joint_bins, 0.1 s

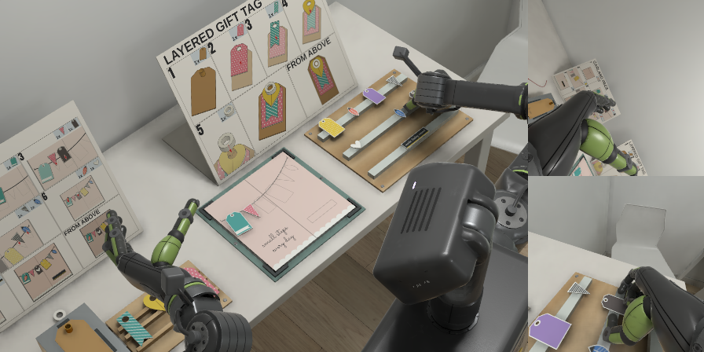R joints 104 97 -122 96 -142 65 -48, 379 -678 9, 46 -10 -88, -23 -97 -1, 22, tips 17 21 107, 17 73 108, 6 44 74, -10 40 66, -21 39 59. L joints 75 43 -19 138 56 -91 149, 416 129 456, 52 -86 5, -83 -48 27, 96, tips 15 12 123, 21 -106 124, 4 -106 125, -13 -107 122, -28 -104 102. Torso joints 331. Base. Camera -157 639 1389, 39 -52 -76, -84 -55 -5

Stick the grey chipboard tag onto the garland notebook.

128 128 128 128 128 128 128 41 128 130 128 128 126 128 128 128 128 128 128 128 128 128 128 128 128 128 128 128 128 128 255 128 128 128 128 128 128 128 128 128 128 128 128 128 128 128 128 128 128 128
